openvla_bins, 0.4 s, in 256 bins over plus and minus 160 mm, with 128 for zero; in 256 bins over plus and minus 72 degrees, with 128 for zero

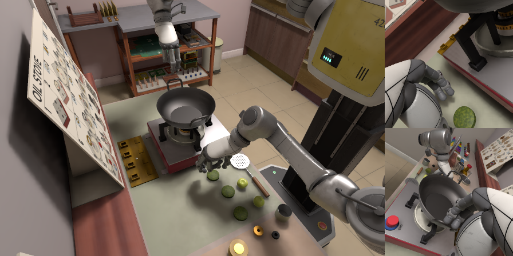R -74 -243 873, -1 72 69, 26 67 -70, 55, tips 13 15 134, 25 86 135, 7 86 135, -11 43 71. L 75 131 785, -1 72 69, 98 -12 14, 55, tips 13 -15 134, 26 -86 136, 7 -86 135, -11 -43 71. Base. Camera 699, 1 -72 -69

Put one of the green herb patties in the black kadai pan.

128 128 128 128 128 128 134 128 128 128 128 128 128 128 128 128 128 128 128 128 150 148 128 128 128 134 128 128 128 128 128 128 128 128 128 128 128 128 128 128 128
